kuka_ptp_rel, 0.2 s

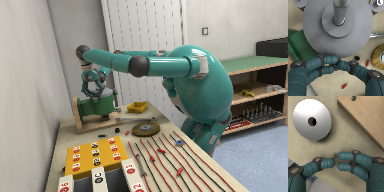R joints 118 58 -97 93 99 -72 13, 548 -158 801, -1 -1 -100, 72 70 -1, 5, tips 0 -10 125, 12 13 127, -12 10 127. L joints 121 41 -65 61 -81 103 -161, 603 68 985, -6 -11 -99, -86 50 0, 1, tips 0 11 129, 12 -5 129, -12 -11 131. Torso joints 377. Base. Camera 631 1170 1282, -25 -92 -29, -95 29 -12

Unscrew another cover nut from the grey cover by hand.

R: PTP_REL {A1 0.74, A2 0.56, A3 0.56, A4 0.21, A5 0.63, A6 -1.08, A7 -0.24}
R: GRIP(17.2)
R: SET_thumb({thumb_x 0.0, thumb_y -9.7, thumb_z 6.6})
R: SET_index({index_x 0.0, index_y 5.8, index_z 4.4})
R: SET_middle({middle_x 0.0, middle_y 9.3, middle_z 3.8})
L: GRIP(0.0)
L: SET_index({index_x 0.0, index_y 1.0, index_z -1.1})
L: SET_middle({middle_x 0.0, middle_y 1.6, middle_z -0.9})
